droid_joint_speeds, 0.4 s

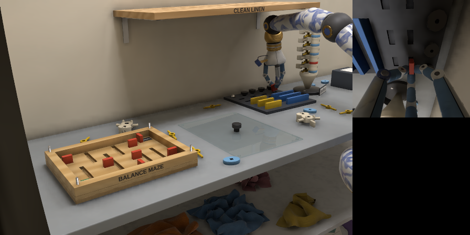R joints -4 50 -16 49 5 82 25, 661 -62 46, -1 -13 -99, 84 -53 6, 6, tips 0 -12 146, 11 7 147, -7 4 145. Torso joints 374. Base. Camera -454 1130 433, 81 -50 -32, -53 -85 -3

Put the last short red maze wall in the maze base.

[-0.38, 0.12, -0.28, -0.23, -0.44, 0.24, 0.30, 1.00, 0.000, 0.006, -0.007, -0.009, -0.007, -0.007, 0.011, -0.006, -0.008, 0.000, 0.000, 0.000, 0.000]
